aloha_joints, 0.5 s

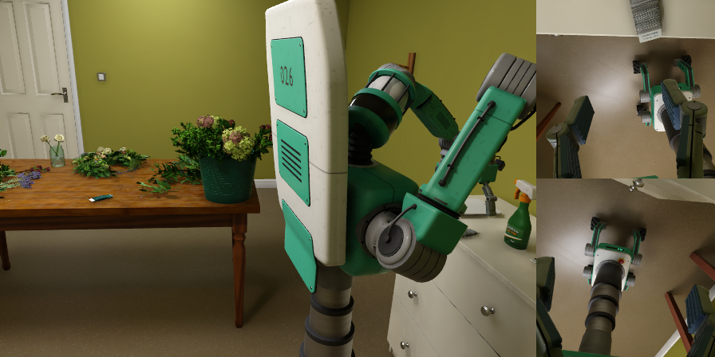R joints 152 -1 47 100 -22 -61 55, 400 -16 1073, 0 0 -100, 0 -100 0, 116. L joints 147 -12 -5 99 17 -51 -3, 517 249 987, -1 0 -100, 11 -99 0, 70. Torso joints 263. Base. Camera -423 -905 1474, 23 92 -30, 97 -24 3
[2.573, -0.215, -0.091, 1.722, 0.296, -0.882, -0.048, 0.60, 2.660, -0.011, 0.819, 1.751, -0.390, -1.073, 0.954, 1.00, 0.263, 0.000, 0.000, 0.000]

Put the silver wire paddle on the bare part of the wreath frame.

[2.398, -0.229, -0.031, 1.517, 0.242, -0.882, 0.097, 0.60, 2.662, -0.011, 0.820, 1.753, -0.389, -1.072, 0.955, 1.00, 0.263, 0.000, 0.000, 0.000]
